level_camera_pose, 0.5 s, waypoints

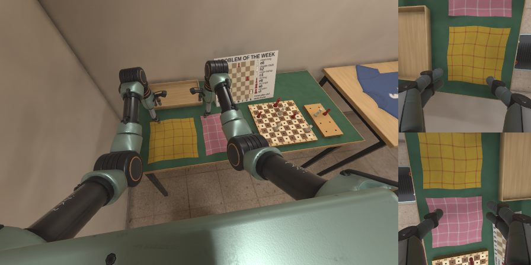R 24 597 533, -17 98 12, -15 -14 98, 80, tips 0 -49 145, 12 48 146, -12 48 147. L -198 597 500, 13 98 17, 15 15 -98, 79, tips 0 49 145, 12 -48 147, -12 -48 147. Base. Head -9 57. Camera 829, 0 84 54, 100 0 0
R506649383483598512485486598080t500500500i500500500m500500500 L450649375513598517515515402079t500500500i500500500m500500500 B500500500 E500500

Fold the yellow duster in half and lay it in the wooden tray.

Rm500501500 L451649375513598517515515402080i500499500m500499500 B485578500
